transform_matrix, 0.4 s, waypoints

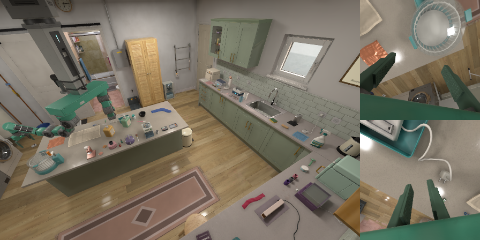R 265 -521 979, -1 0 -100, -4 100 0, 30. L 623 395 1216, 0 0 -100, 0 100 0, 104. Base. Camera -1308 943 2287, 22 -75 -63, -97 -25 -4
right matrix: -0.999 -0.037 -0.007 0.265 -0.037 0.999 0.001 -0.521 0.007 0.001 -1.000 0.979; gripper: 0.030
left matrix: -1.000 0.000 0.000 0.623 0.000 1.000 0.001 0.395 0.000 0.001 -1.000 1.216; gripper: 0.104
base: 0.000 0.000 0.000

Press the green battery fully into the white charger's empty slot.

right matrix: -0.909 0.416 0.001 0.355 0.416 0.909 -0.001 -0.490 -0.001 0.000 -1.000 0.956
left matrix: -1.000 -0.001 0.000 0.623 -0.001 1.000 0.000 0.395 0.000 0.000 -1.000 1.216
